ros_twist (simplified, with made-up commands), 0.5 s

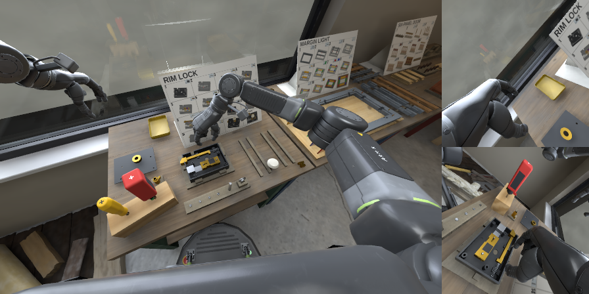R 455 10 104, -1 0 -100, -35 94 0, 24, tips 15 19 124, 15 74 125, 6 43 74, -10 40 66, -21 39 60. L 519 350 243, 0 0 -100, -100 0 0, 66, tips 15 -6 124, 24 -87 126, 6 -87 125, -10 -40 66, -22 -39 59. Base. Head -6 51. Camera 102 -6 558, 57 -6 -82, -10 -100 1

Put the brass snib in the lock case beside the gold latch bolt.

right_twist: {linear: {x: 0.000, y: 0.000, z: 0.000}, angular: {x: 0.00, y: 0.00, z: 0.00}}
right_gripper: {position: 0.025}
right_thumb: {thumb_x: 0.000, thumb_y: 0.000, thumb_z: 0.000}
right_index: {index_x: 0.000, index_y: 0.000, index_z: 0.000}
right_middle: {middle_x: 0.000, middle_y: 0.000, middle_z: 0.000}
right_ring: {ring_x: 0.000, ring_y: 0.000, ring_z: 0.000}
right_little: {little_x: 0.000, little_y: 0.000, little_z: 0.000}
left_twist: {linear: {x: 0.000, y: 0.000, z: 0.000}, angular: {x: 0.00, y: 0.00, z: 0.00}}
left_gripper: {position: 0.066}
left_thumb: {thumb_x: 0.000, thumb_y: 0.000, thumb_z: 0.000}
left_index: {index_x: 0.000, index_y: 0.000, index_z: 0.000}
left_middle: {middle_x: 0.000, middle_y: 0.000, middle_z: 0.000}
left_ring: {ring_x: 0.000, ring_y: 0.000, ring_z: 0.000}
left_little: {little_x: 0.000, little_y: 0.000, little_z: 0.000}
cmd_vel: {linear: {x: -0.015, y: -0.103}, angular: {z: 0.196}}
head: {pan: 0.00, tilt: 0.00}
